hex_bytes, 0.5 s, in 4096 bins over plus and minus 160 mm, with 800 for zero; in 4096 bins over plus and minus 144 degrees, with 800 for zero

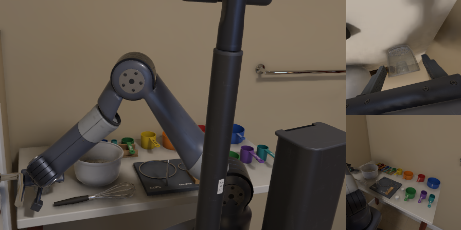R -357 614 1019, -31 58 75, -92 1 -38, 79. Base. Camera 1491, 2 35 94, 100 -7 0

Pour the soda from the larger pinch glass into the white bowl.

80E80480C800800800933800800800
